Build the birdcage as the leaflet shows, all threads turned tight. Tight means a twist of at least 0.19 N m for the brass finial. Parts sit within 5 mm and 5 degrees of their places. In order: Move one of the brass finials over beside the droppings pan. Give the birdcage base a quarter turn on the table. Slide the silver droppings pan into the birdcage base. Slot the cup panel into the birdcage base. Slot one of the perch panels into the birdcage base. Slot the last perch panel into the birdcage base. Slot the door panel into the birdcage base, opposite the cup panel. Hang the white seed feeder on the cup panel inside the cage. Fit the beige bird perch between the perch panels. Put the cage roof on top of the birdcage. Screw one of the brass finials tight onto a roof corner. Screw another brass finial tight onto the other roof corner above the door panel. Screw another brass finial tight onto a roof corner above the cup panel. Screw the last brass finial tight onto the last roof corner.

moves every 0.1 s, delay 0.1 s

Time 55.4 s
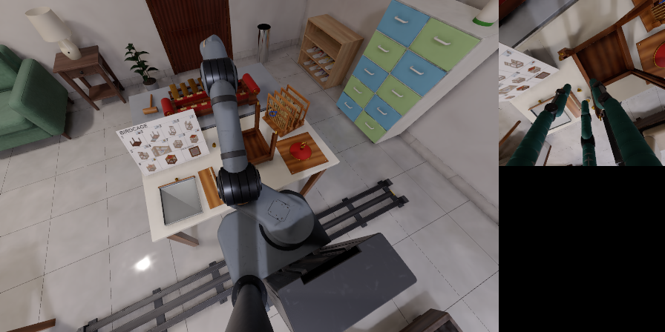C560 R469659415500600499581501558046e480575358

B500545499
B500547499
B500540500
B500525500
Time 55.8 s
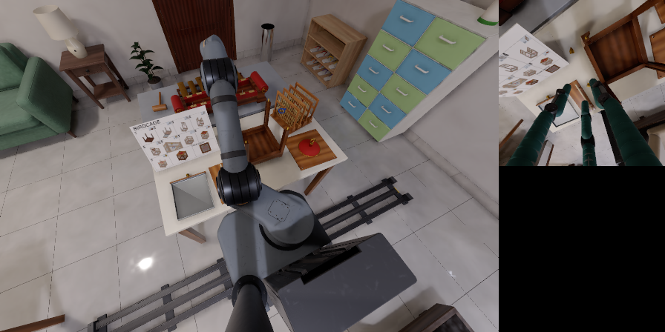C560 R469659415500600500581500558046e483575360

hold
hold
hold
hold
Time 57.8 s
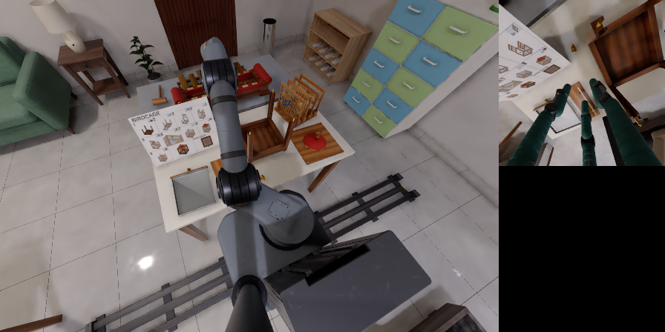C560 R469661415500600500581500558046e480574359

R500520500e500521500
R500521500e500521500
R500521500e500521500
R500521500e500521500
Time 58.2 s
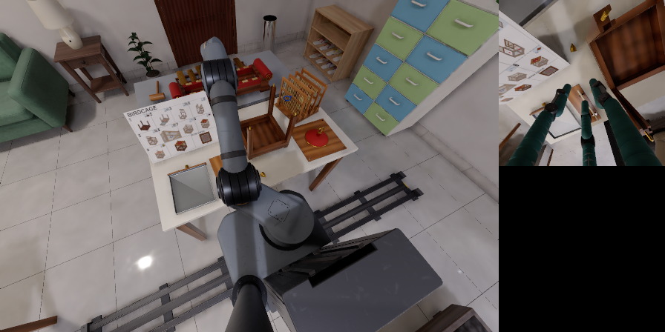C560 R469661415500600500581500558046e480574359

R500521500e500521500
R500520500e500520500
R500519500e500520500
R500520500e500520500
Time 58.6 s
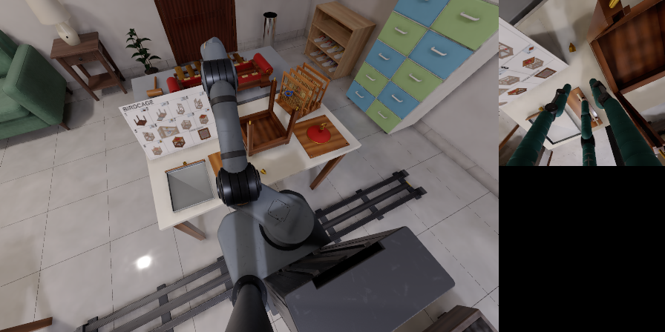C560 R469661415500600500581500558046e480574359

R500520500e500520500
R500518500e500519500
R500512500e501516499
R500506500e501508499
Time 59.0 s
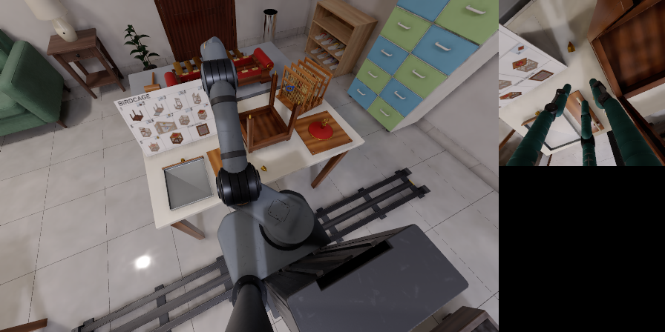C560 R469660415500600499581500558046e480574359

Re500503500
hold
hold
hold
R498499504
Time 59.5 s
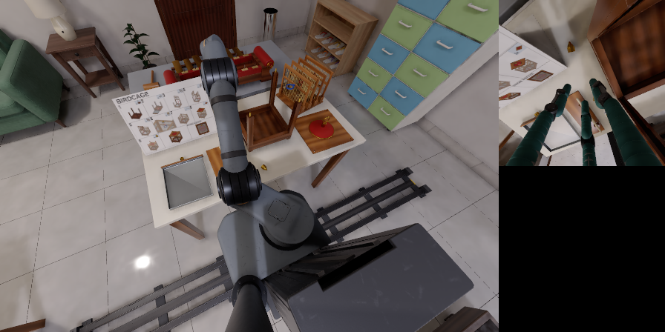C560 R469659415500600500581500558046e480575358

R497497510
R494495519
R492495526
R491502527
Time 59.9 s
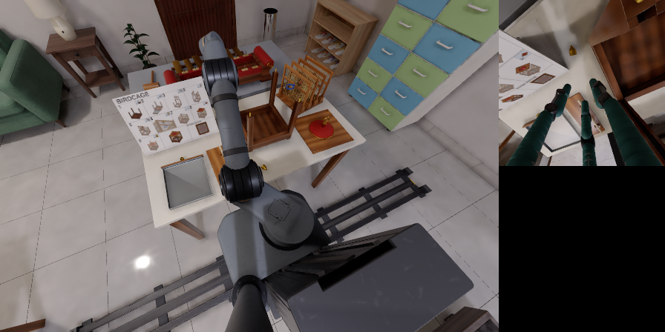C560 R468658419500600500581500558046e480577363

R492513525
R493529520
R494541515
R495548511
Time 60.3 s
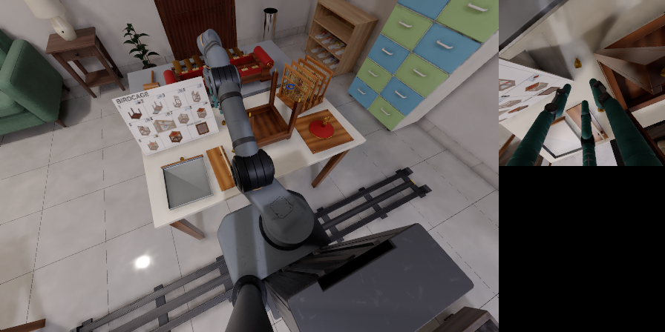C560 R465663429500600499582500558046e481590374

R496548509
R498537507
R498524505
R499511503
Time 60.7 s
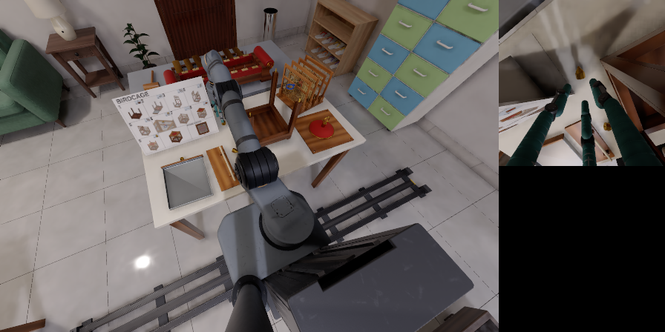C560 R463682433500600499581501558046e481605378

R499503501501500500500
R500500501
hold
hold
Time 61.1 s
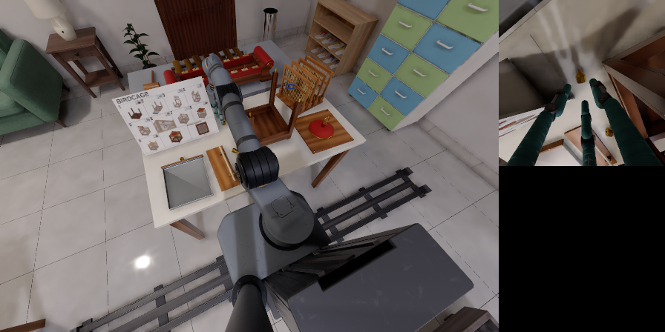C560 R463685434500600500581500558046e481607378

hold
R499505500
R499512500500501500500
R500522501500502500500
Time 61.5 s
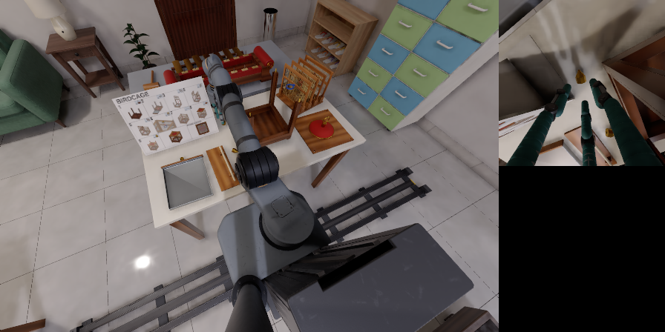C560 R463685434500600500581500558046e481607378

R501527502500503500500
R501524501
R500516501
R499507500
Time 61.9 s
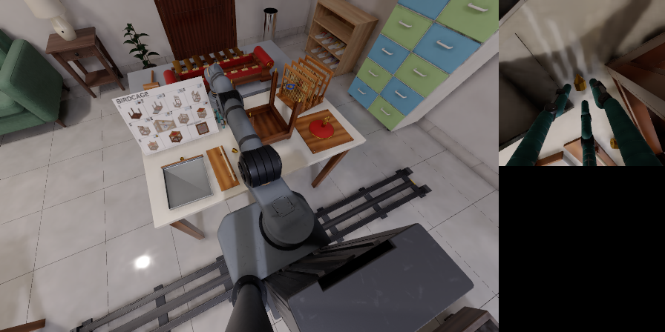C560 R463695434500600500583500555046e482615379

R500502501
R500500501500501500500
R500500500500501500481
hold
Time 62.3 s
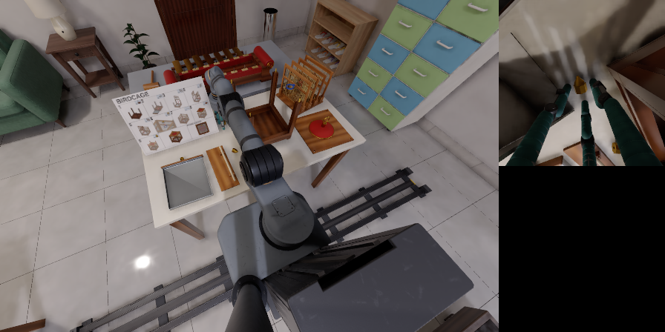C560 R463697434500600500584500555046e483617379

hold
hold
hold
hold
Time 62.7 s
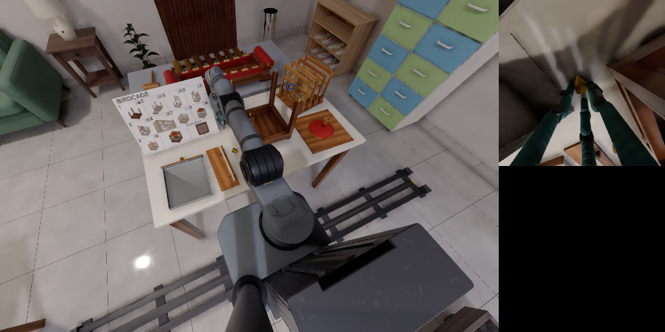C560 R463697434500600500584500555031e483617379

R500500500500500500495
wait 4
R500497500
R500492500
R499483500
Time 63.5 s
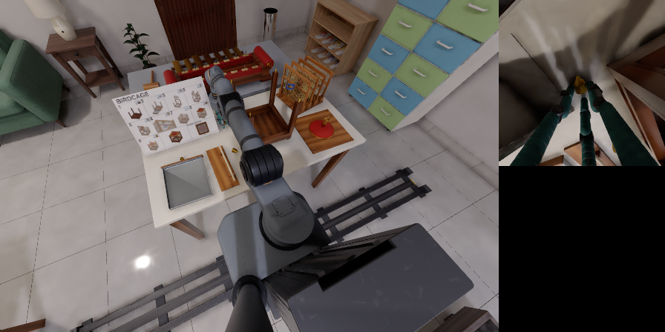C560 R463696434500600500584500555031e483617379

R497475497e492480494
R492463492e487469489
R486453486
R481446482
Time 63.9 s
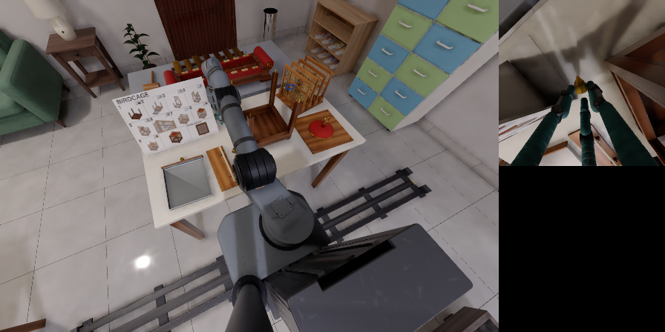C560 R461684432500600500584500555031e480608377

R480443480
R479442479
R478446478499499500500
R476459476499496500500
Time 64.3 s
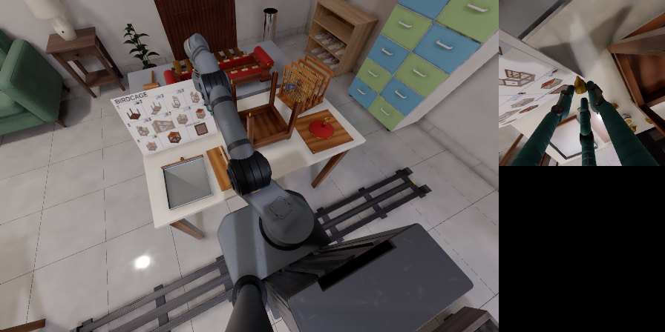C560 R452659424500600501584500555031e474591370

R473475473499493500500
R468497469500488500500
R464516467500483500500
R462528465500481499500
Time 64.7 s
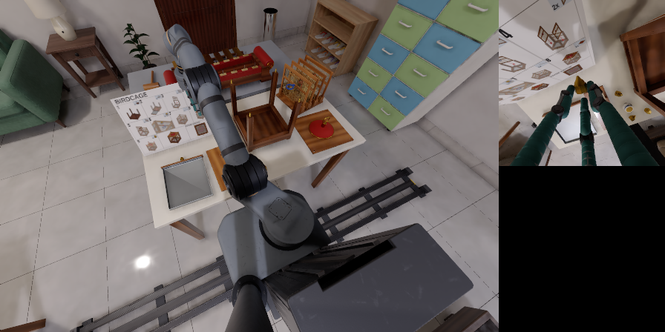C560 R439652412499600500575500566031e467581361

R461533465500480499500
R461535463500479500500
R460536463500479501500
R461535463501480501500
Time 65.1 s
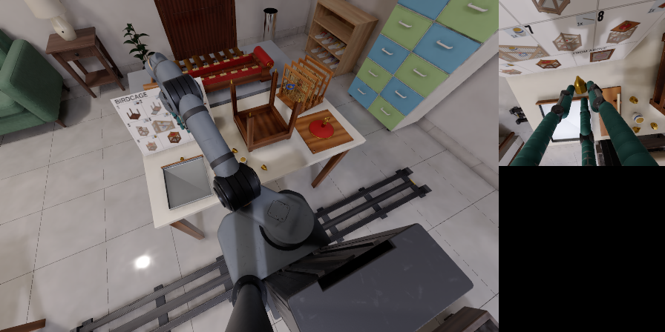C560 R422667397500600499551500586031e455582350

R461535464501479500500
R462534464500479500500e474520479
R463533466500481501500e475523481
R471530473500485501500
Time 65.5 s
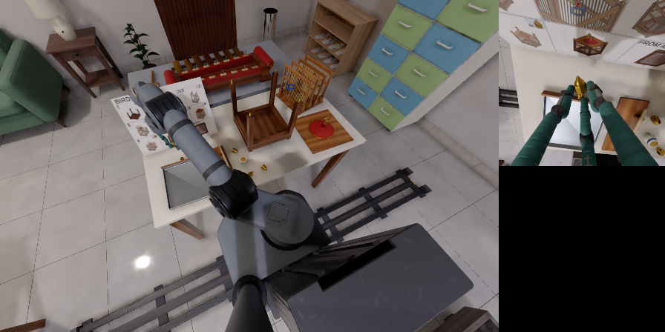C560 R405682381501600500523500597031e443588341

R478526480500489501500
R487521489500493501500
R494516495
R499511499
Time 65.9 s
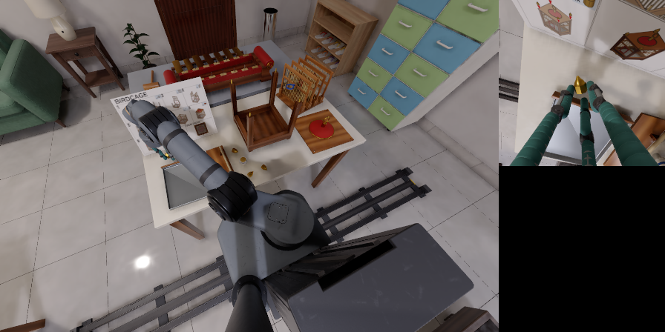C560 R397693374500600500508500600031e436597336

R500506500
R501503501500500500500
hold
hold
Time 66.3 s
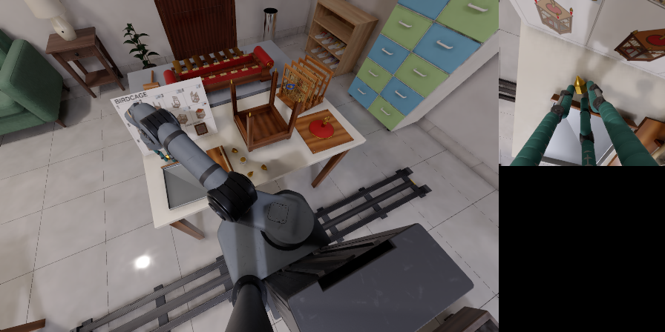C560 R397696374500600500508500600031e436599336

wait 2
R500501500
R500502500
R500504500
R500505500
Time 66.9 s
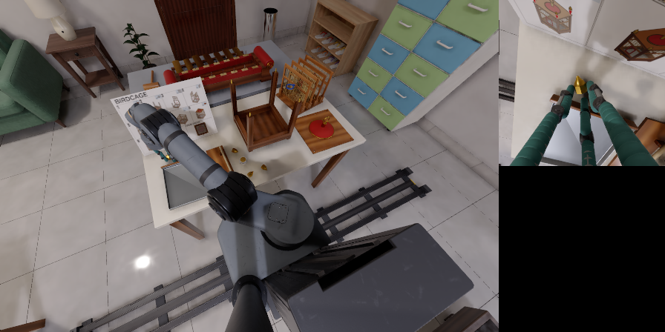C560 R397696374500600500508500600031e436599336

R500505500
R500500500
hold
hold
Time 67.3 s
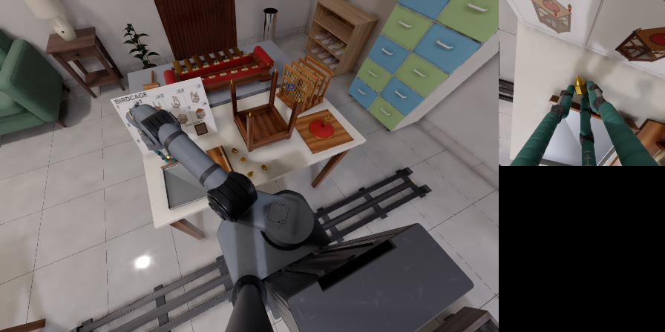C560 R397697374500600500508500600031e436600336

hold
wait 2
R500500500500500500515
hold
hold
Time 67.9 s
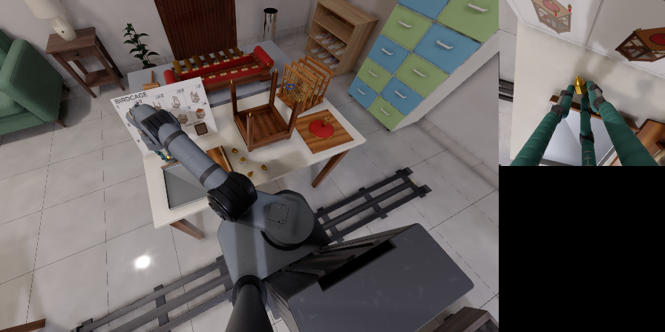C560 R397697374500600500508500600033e436600336

hold
hold
R500497500
R500492500500500500508
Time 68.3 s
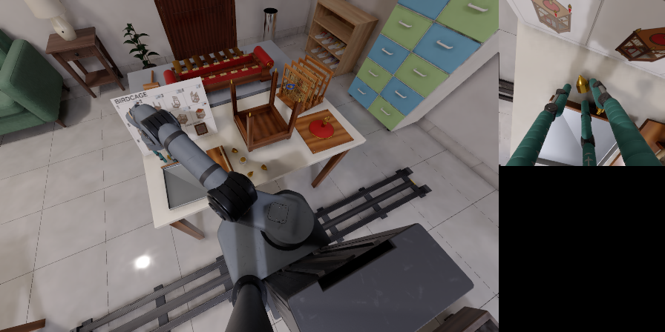C560 R397697374500600500508500600046e436600336

R501484500500499500500
R503476501500498500500
R514471507500491500500
R528470513500482500500
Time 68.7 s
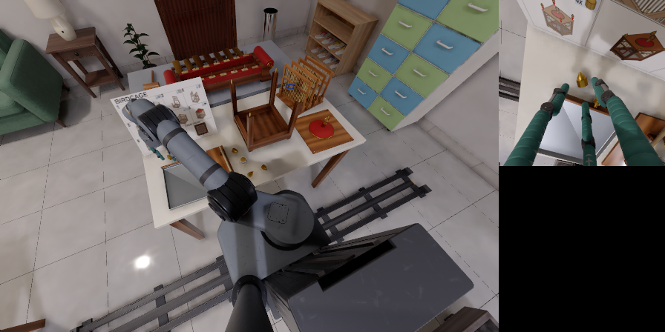C560 R398689374500600500505500600054e437595336

R540471519500474500500
R547474522499469499500
R552479524499467499500
R553486524499467500500
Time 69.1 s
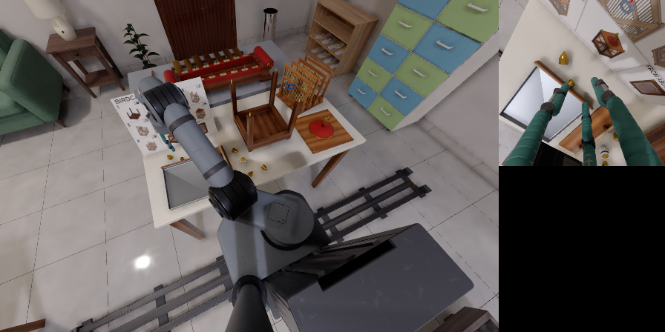C560 R415677382500600500465499594054e447580339

R555493525500466500500
R556499526500466499500
R557503526500466499500
R557504527500466500500
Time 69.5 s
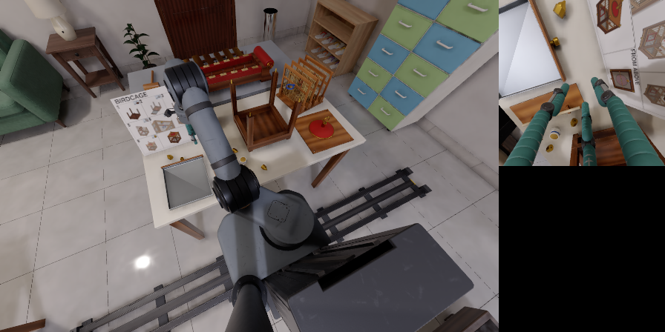C560 R440675393499600501424499565054e461571347

R557504526500466500500
R557504526500466499500
R556504526500466499500
R556504526500466500500
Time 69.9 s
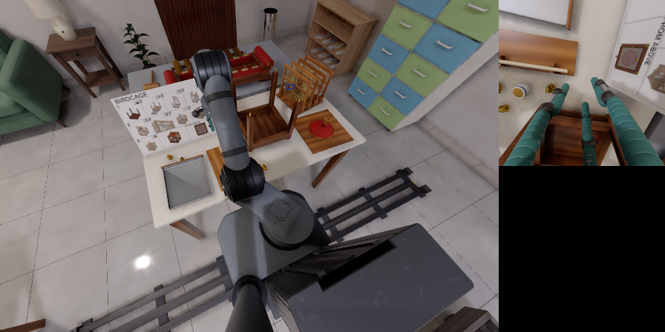C560 R464676404500600500402500520054e476569356

R556504525500467500500
R553504523500469500500
R541503519500475500500
R527502513500483500500
